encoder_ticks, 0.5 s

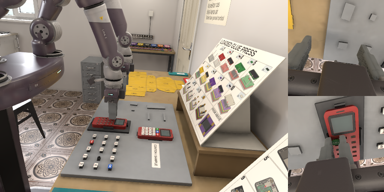R joints -30 35 26 98 0 21 31, 385 2 896, 0 0 -100, 0 -100 0, 15. L joints 5 22 29 106 0 22 -5, 403 218 943, 1 0 -100, 0 -100 0, 94. Torso joints 760. Base. Camera 502 -679 1274, 0 92 -39, 100 3 7
1701,2445,2342,3166,2048,2288,2398,15,2103,2293,2382,3258,2053,2299,1987,94,760,0,0,2048

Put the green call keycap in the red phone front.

1701,2455,2347,3162,2049,2273,2393,30,2103,2293,2382,3258,2053,2299,1988,94,760,0,0,2048
